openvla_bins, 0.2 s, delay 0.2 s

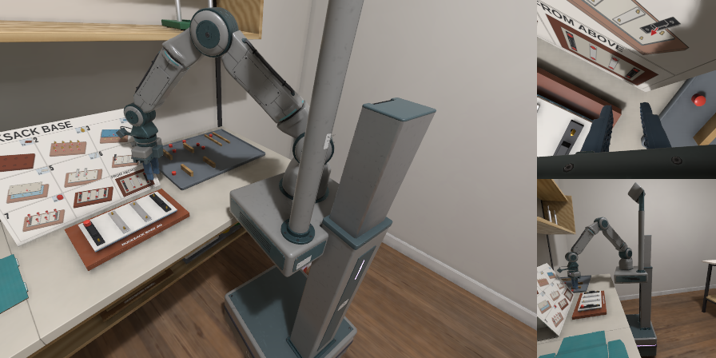R -417 -20 888, -8 82 56, 13 -55 83, 31. Base. Camera 593, 8 -82 -56

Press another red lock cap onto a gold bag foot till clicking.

136 115 154 132 106 112 71 128 128 128
